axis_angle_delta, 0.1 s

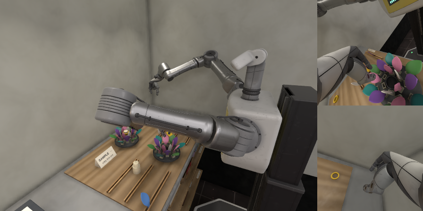R 721 -346 245, 0 0 -100, 95 -30 -1, 33, tips 13 17 134, 16 85 135, 7 48 80, -11 44 71. L 441 7 131, 0 -16 -99, 44 88 -14, 7, tips 16 -34 134, 16 -67 135, 7 -47 80, -10 -43 71. Base. Camera 101 726 641, 44 -81 -38, -88 -47 -3

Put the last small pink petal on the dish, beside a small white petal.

right position: 0.4 -1.4 0.7; rotation: -0.15 -0.13 0.98 2.5; gripper: 3.4; thumb: 0.0 -0.1 0.0; index: 0.0 0.1 0.0; middle: 0.0 0.0 -0.1; ring: 0.0 0.0 0.0
left position: 0.5 -4.4 -0.1; rotation: -0.13 -0.13 -0.98 14.7; gripper: 0.7; thumb: 0.0 0.0 0.0; index: 0.0 0.0 0.0; middle: -0.1 0.0 0.0; ring: 0.0 0.0 0.0
base: 0.0 0.0 0.0
